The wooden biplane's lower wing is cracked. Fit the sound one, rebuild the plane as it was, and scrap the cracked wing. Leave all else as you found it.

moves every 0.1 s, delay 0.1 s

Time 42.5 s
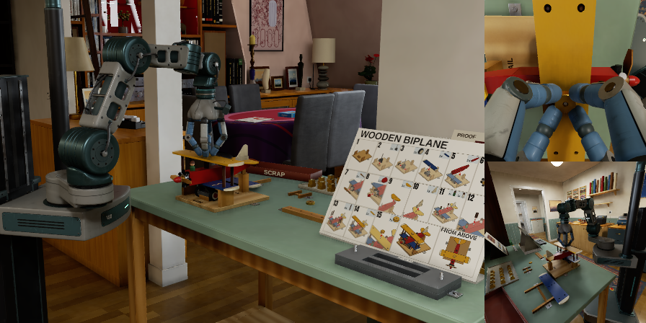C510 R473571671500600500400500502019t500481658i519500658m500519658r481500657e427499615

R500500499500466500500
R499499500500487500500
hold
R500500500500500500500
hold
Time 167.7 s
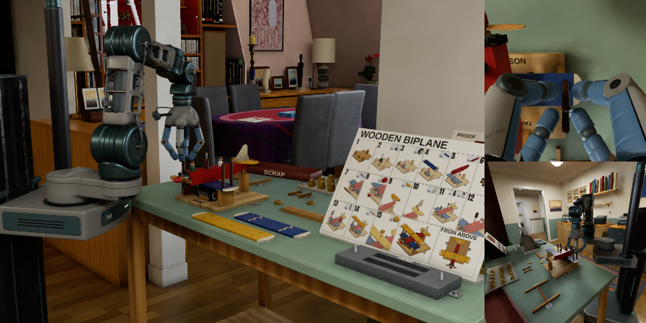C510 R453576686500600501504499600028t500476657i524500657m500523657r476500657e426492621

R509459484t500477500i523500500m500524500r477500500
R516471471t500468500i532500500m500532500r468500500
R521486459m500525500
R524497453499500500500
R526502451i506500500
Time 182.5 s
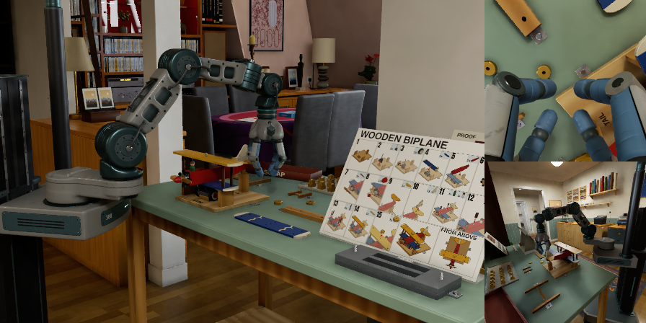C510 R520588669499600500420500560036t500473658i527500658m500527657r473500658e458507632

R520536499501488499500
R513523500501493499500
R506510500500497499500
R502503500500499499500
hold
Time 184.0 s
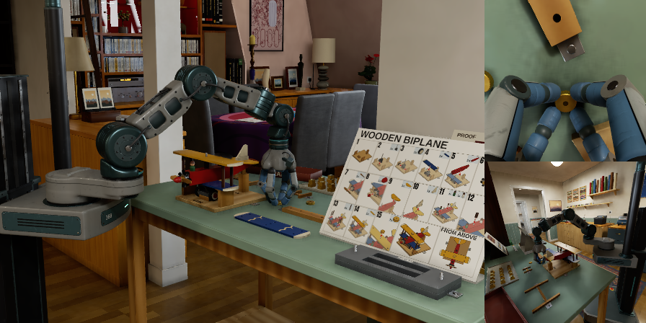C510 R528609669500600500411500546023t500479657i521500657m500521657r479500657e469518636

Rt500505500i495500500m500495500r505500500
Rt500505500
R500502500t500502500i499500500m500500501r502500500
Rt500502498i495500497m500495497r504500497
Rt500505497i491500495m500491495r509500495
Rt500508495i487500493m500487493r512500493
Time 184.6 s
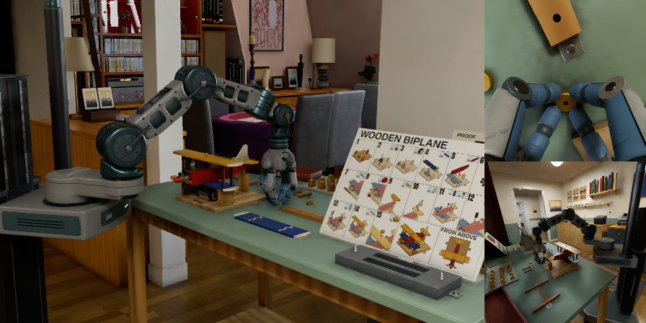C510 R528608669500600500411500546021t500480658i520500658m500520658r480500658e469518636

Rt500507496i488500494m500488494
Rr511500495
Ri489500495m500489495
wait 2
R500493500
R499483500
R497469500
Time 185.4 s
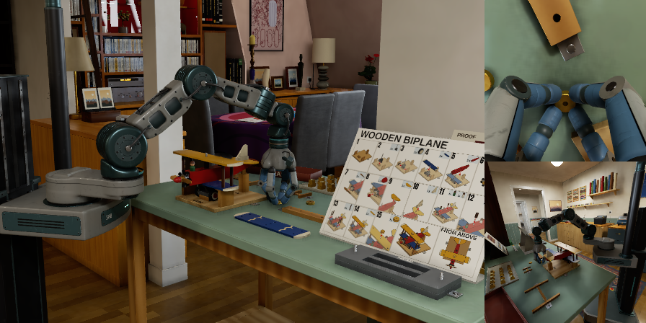C510 R528607669500600500411500546019t500481656i519500657m500519657r481500657e468518636

R495460500500499500500e489488494
R492464500500497500500
R488474500500495500500
R479477502500490501500
R470474502500485501500
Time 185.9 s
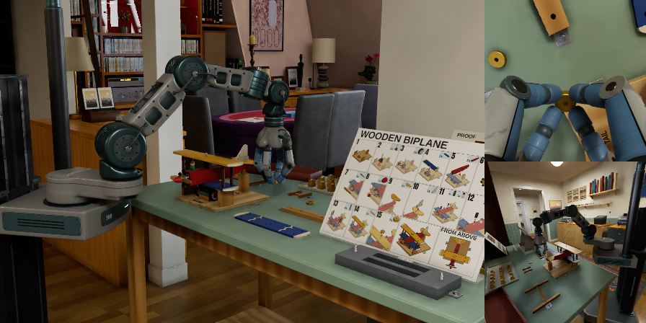C510 R523591669501600500409501541019t500481656i519500657m500519657r481500657e463511633

R463471501500482500500
R459470501500481500500
R459471502500480501500
R461472502499481501500
R467477501499484501500
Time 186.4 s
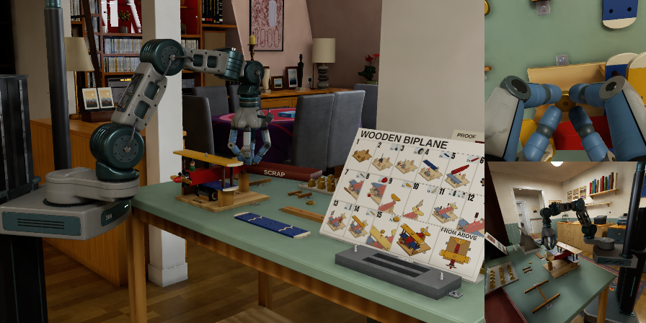C510 R504576670501600501400501509019t500481656i519500657m500519657r481500657e448501627

R473482501500487501500
R471483501500487501500
R466480502500485501500
R461478502500483500500
R462480502500483501500
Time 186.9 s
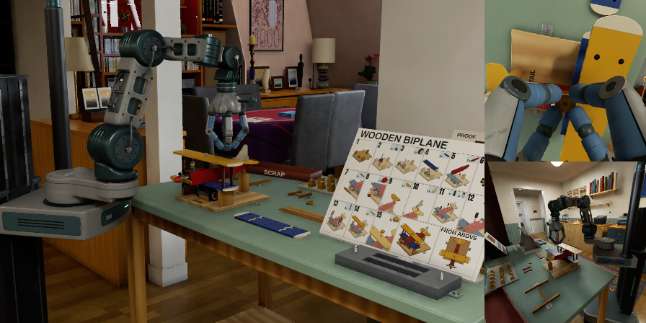C510 R487565670501600500402501482019t500481656i519500657m500519657r481500657e436495621

R471487501500485501500
R481495501499488501500
R487504501499493501500
R488510501500497501500
R492514500
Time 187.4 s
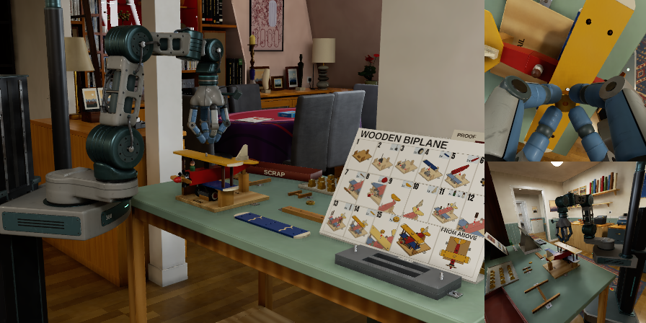C510 R474562671500600500407500462019t500481656i519500657m500519657r481500657e428492616

R496515499
R499511500500500500500
hold
hold
hold
hold
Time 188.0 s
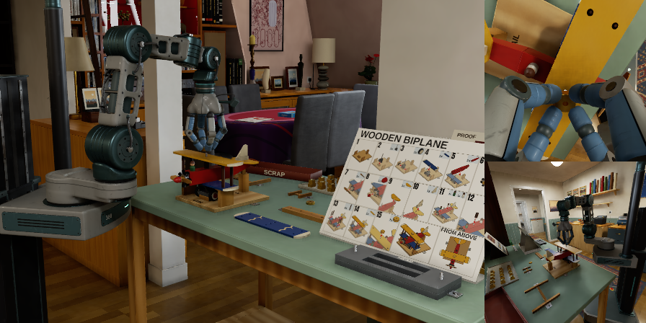C510 R472567671500600500408500462019t500481656i519500657m500519657r481500657e428492615

Rt500506498
R500501500
R500503500
R500504500
R500504500
R500503500
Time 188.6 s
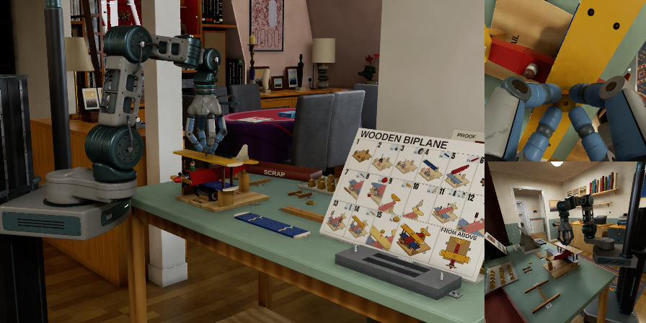C510 R472568671500600500408500462019t500481657i519500657m500519657r481500657e428492615

R500503500
R500503500
R500503500
R500503500
R500503500
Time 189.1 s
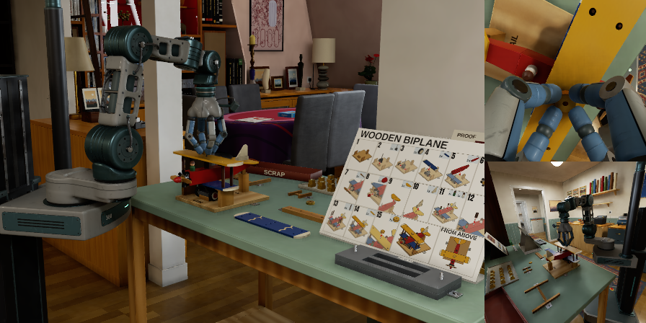C510 R473570671500600500408500462019t500481657i519500657m500519657r481500657e428493615

R500502500
R500502500
hold
hold
R500501500500522500500
R500501500500544500500
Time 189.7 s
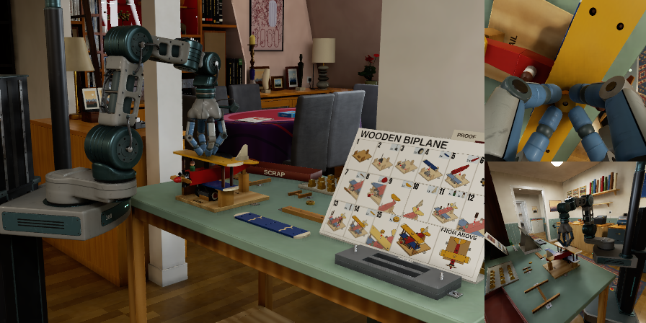C510 R473571671500600500408500462019t500481657i519500657m500519657r481500657e428493615

R500501500500554500500
R500501500500555500500
R500501500500555500500
R500501500500555500500
R500501500500555500500
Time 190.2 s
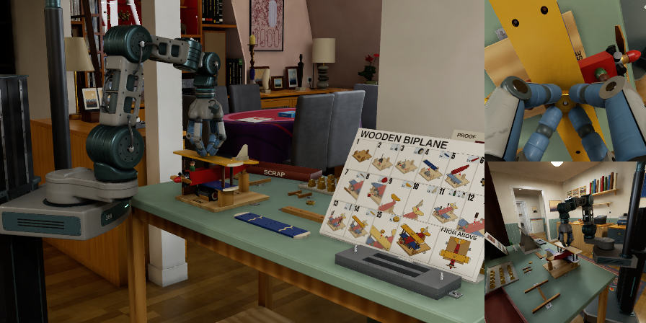C510 R473571671500600500412500548019t500481657i519500657m500519657r481500657e428492615

R500501500500555500500
R500501500500555501500
R500501500500556501500
R500501501500555500500
R500501500500555500500e502502499
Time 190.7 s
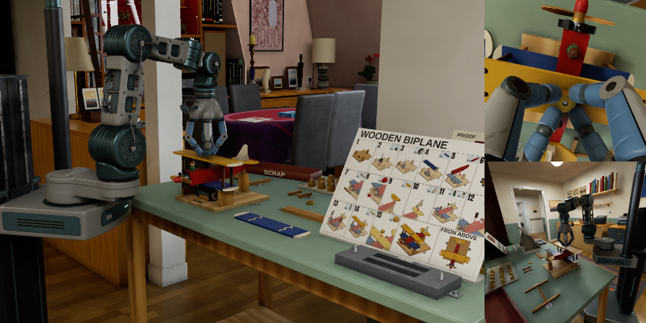C510 R473571670500600500493500600019t500481657i519500657m500519657r481500657e428492616

R499501500500555500500
R499501499500555501500
R500501501500554501500
R500501501500554500500
R500501500500555500500
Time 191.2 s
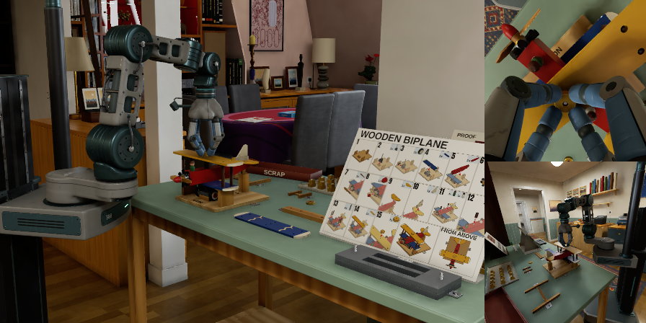C510 R473571671500600500580500560019t500481657i519500657m500519657r481500657e428492616

R500501500500555500500
R500501500500555500500
R500501500500555500500
R500501500500554500500
R500501500500554500500
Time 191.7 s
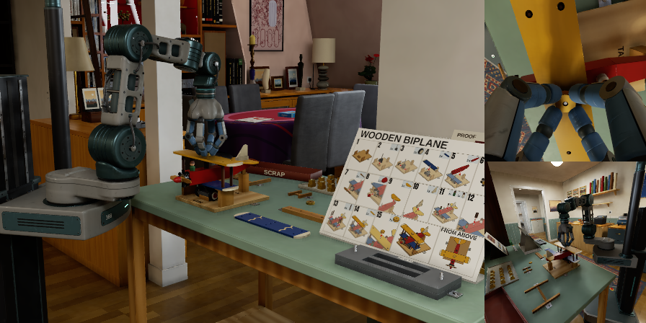C510 R472571671500600500594500466019t500481657i519500657m500519657r481500657e428492616

R500501500500555500500
R500501500500555500500
R500501500500554499500
R500501500500554499500
R500501500500555500500e501501499
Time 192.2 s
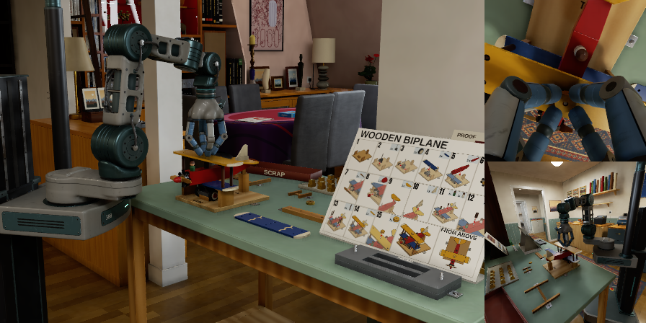C510 R472571671500600500523500403019t500481657i519500657m500519657r481500657e427491616

R500501500500551500500
R500501500500533500500
hold
R500501500500502500500
hold
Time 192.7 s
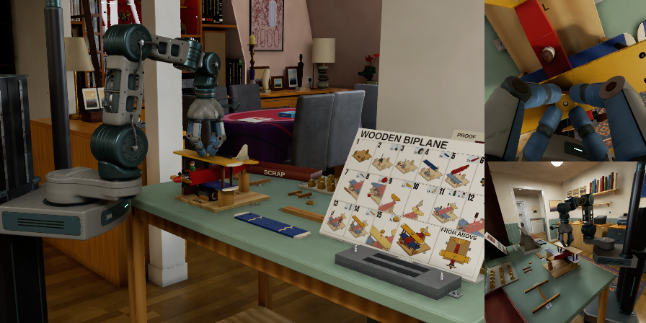C510 R472571671500600500456500410019t500481657i519500657m500519657r481500657e427491616

hold
R500501500500499500500t500503499i494500498m500494498r506500498
R500501500500495500500t500499500i499500500m500499500r499500500
R500501500500475500500t500498500i502500500m500502500r498500500
R500501500500455500500t500497500i503500500m500503500r497500500
R501500500500444500500
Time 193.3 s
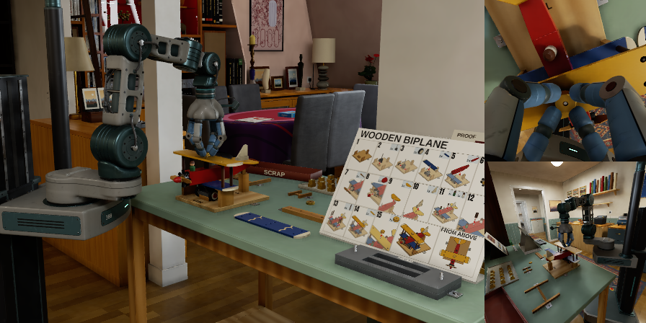C510 R472571671500600500468500405022t500479657i521500658m500520657r480500657e427491616

R501499500500442500500
R500499500500443500500
R500500500500443500500
R500500500500443500500r499500500
R500500500500443500500t500499500
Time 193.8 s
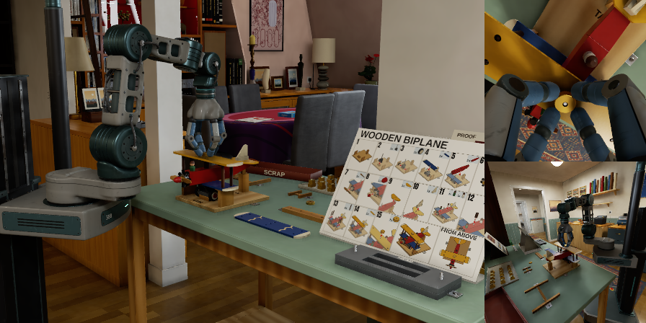C510 R473571671500600500565500424026t500478657i523500657m500523657r478500657e428492616

R500500500500443500500
R500500500500443500500m500501500
R500500500500443500500
R500500500499442500500
R500500500499442500500i501500500
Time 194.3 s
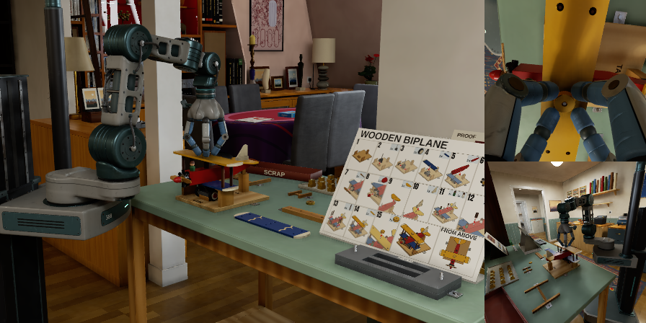C510 R473571671500600500599500517028t500477657i523500657m500523657r477500657e428492616

R500500500500443500500
R500500500500443500500
R500499500500443500500
R500500500500443500500
R500500500500443500500
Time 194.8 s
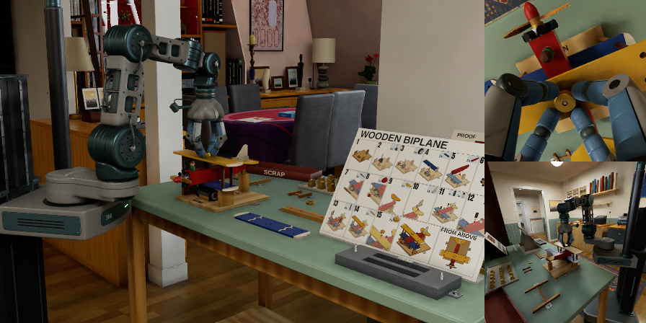C510 R473571671500600500535500594028t500477657i524500657m500523657r477500657e428492616

R499500500499443500500
R499500500499443500500
R500500500500443500500
R500500499500443500500
R500500500500443500500
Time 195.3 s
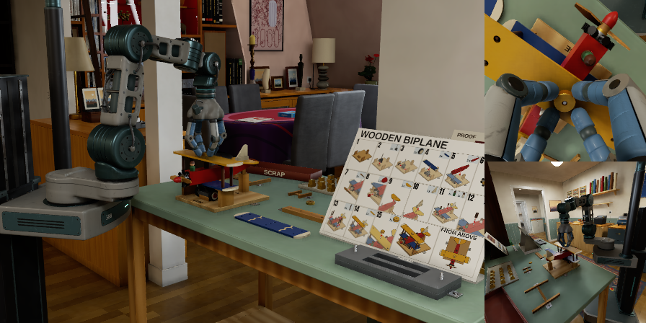C510 R472571671500600500437500577028t500477657i524500657m500524657r477500657e428492616

R500500500500443500500
R500500500500443500500
R500500500500443500500t500504500i495500500m500495500r505500500
R500500500501443500500
R500500500501446500500t500504500i495500500m500495500
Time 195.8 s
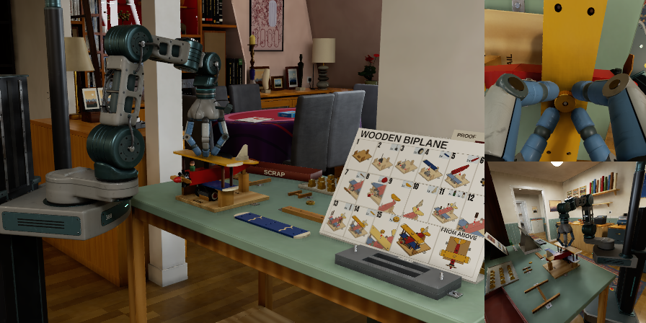C510 R473571671500600500401500485027t500477657i523500657m500523657r478500657e428492616

R500500500500466500500t500505500i500500499m500499500
R500500500500492500500t500502499i496500498m500496498r504500498
R500500500500522500500t500504498i491500496m500491496r509500496
R500500499500545499500t500507496i486500494m500486493r513500494
R500500500500555499500e500503499
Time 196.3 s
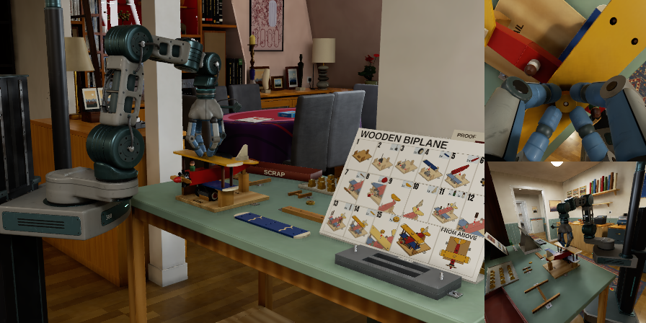C510 R473571671500600500414500449021t500481657i520500657m500520658r481500657e428492615

R500500500500557500500r512500494
R500499499500558500500
R500500501500558500500i488500495
R500500501500557500500
R500499500500557500500
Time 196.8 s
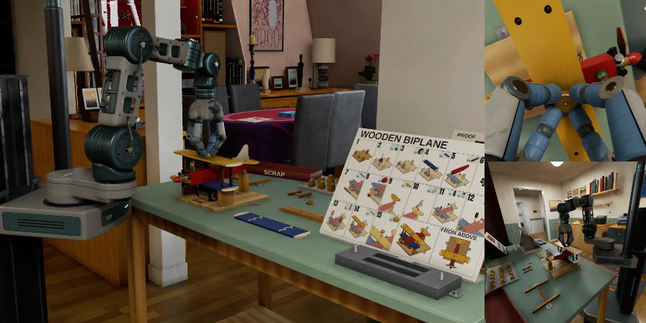C510 R473571671500600500412501548019t500481657i520500657m500519657r481500657e428493615

R500499500500557500500
R500500500500557500500
R500500500500557500500
R500499500500557500500
R500499500500557500500
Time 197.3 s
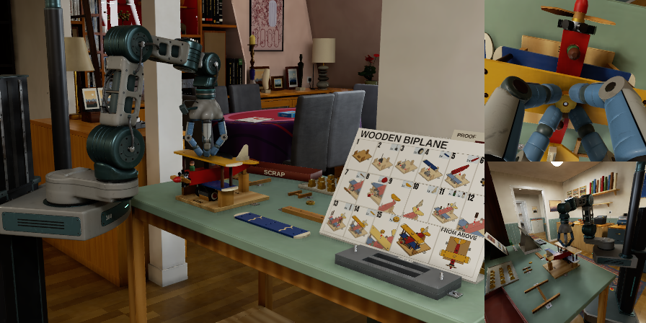C510 R473571671500600499496501600019t500481657i519500657m500519657r481500657e428492616

R500500500501558500500
R500500500501558500500
R500499500500557500500
R500499500500557500500
R500500500500557500500
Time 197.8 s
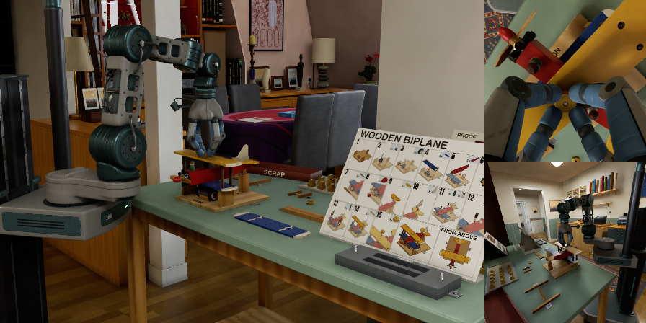C510 R473571671500600500584500554019t500481657i519500657m500519657r481500657e428492616

R500500500500557500500e502501498
R500499500500557500500
R500500499500557500500
R500500501501558500500
R500499500500558500500
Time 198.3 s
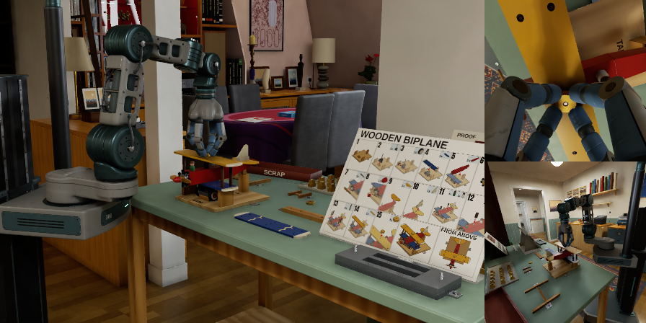C510 R473571670500600500589500455019t500481657i519500657m500519657r481500657e428492616

R500499499500557500500
R500500500500557500500
R500500500500557499500
R500499500500557500500
R500499500500554500500
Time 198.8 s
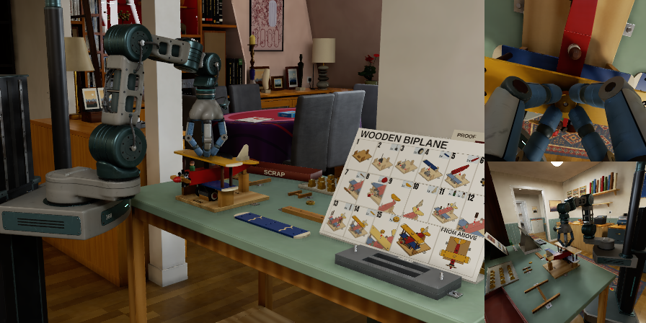C510 R473571671500600500506500400019t500481657i519500657m500519657r481500657e428491616

R500500500500535500500
hold
hold
hold
hold
hold
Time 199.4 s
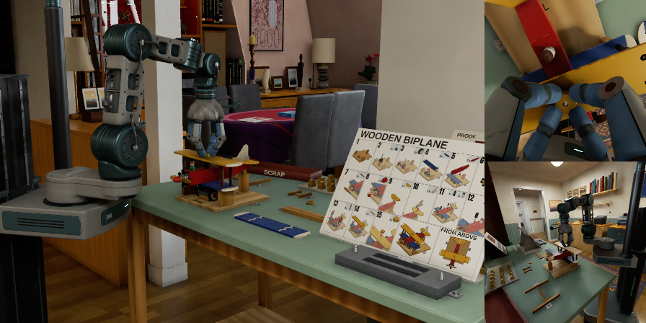C510 R473571671500600500456500410019t500481657i519500657m500519657r481500657e427491616

R500499499
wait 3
Rt500503498i494500497m500494497r506500497
R500499500500496500500t500501500i499500500m500499500r499500500
R500499500500476500500t500498500i502500500m500502500r498500500
R500499500500455500500t500497500i503500500m500503500r497500500
R500499500500445500500
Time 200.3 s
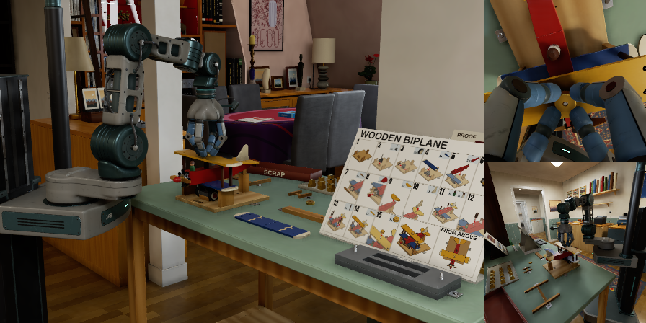C510 R473571671500600500478500403023t500479657i521500658m500521658r479500658e427491616

R500500500500443500500
R500500500500443500500i501500500r499500500
R500499500500443500500t500499500i501500500m500501500
R500499500500443500500
R500500499500443500500
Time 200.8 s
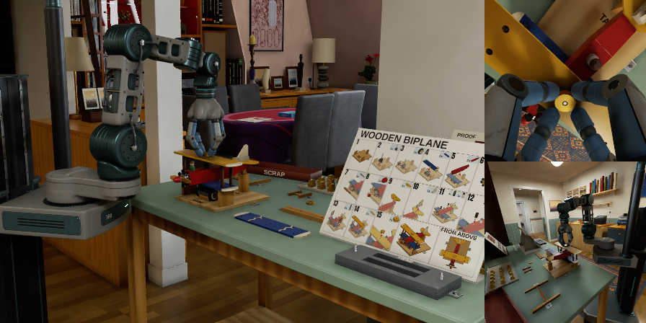C510 R473571671500600500572500431027t500477657i523500658m500523658r477500658e428491616

R500500499500442500500
R500500500500442500500
R500500500500443500500
R500500500500443500500
R500500500500443500500
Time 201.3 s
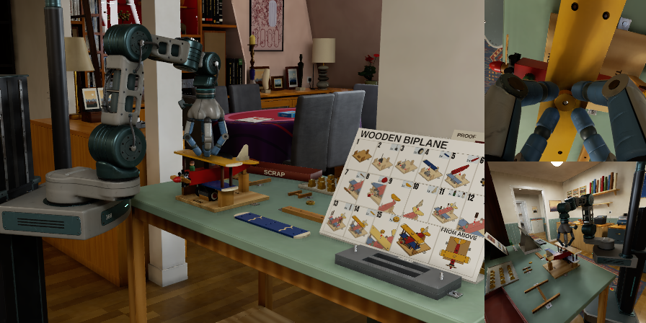C510 R473571670500600500598500518028t500477657i524500658m500524658r477500658e428492616

R500500500499443500500
R500500500499443500500
R499500500500443500500
R499500500500443500500
R500500500500443500500
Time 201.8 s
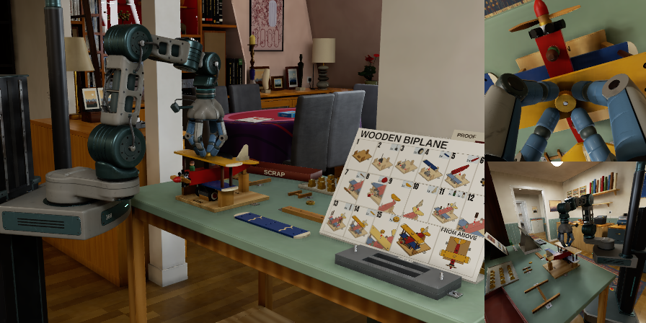C510 R473571670500600500535500594028t500477657i524500658m500524658r477500658e428492616

R500500500500443500500
R500500500500443500500
R500500500500443500500
R500500500500443500500
R500500500500443500500
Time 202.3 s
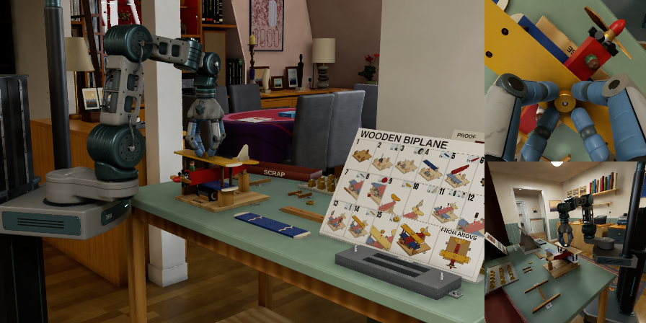C510 R473571670500600500429500570028t500477657i524500658m500524658r477500658e428492615

R500500500500443500500
R500500500500443499500
R500500500500443499500t500504501i494500500m500495500r505500500
R499500500500443500500e500504498
R500500500500446500500t500505500m500495500r505500500
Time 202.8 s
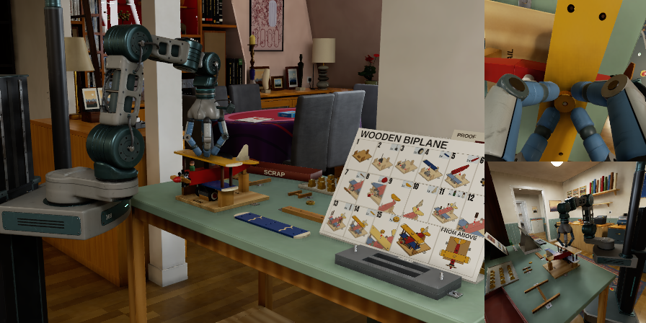C510 R473571670500600500403500475024t500478658i521500658m500522658r479500658e428492615

R500500499500466500500t500501500i499500500r501500500
R500500500500492500500t500504498i494500497m500495498r506500497
R500500500500522500500t500507496i489500494m500490495r511500494
R500500500500544500500i490500495m500491495r510500495
R500500500500555500500i490500495m500491495r510500495
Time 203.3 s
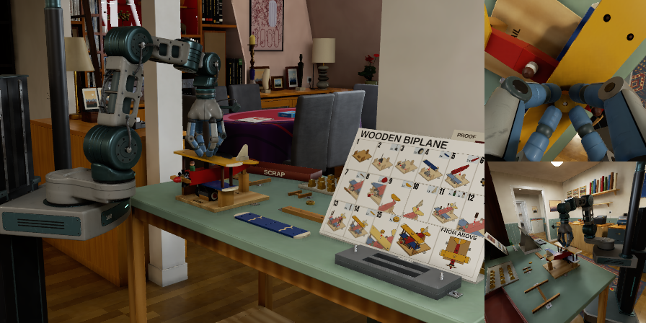C510 R473571670500600500410500457020t500481657i519500658m500519658r481500658e428493615

R500499500500557500500t500507497i489500495m500490495r511500495
R500499500500558500500t500508497i488500494m500489495r512500494
R500499500500558500500i487500494r513500494
R500499500500557500500
R500499500500557500500m500488494
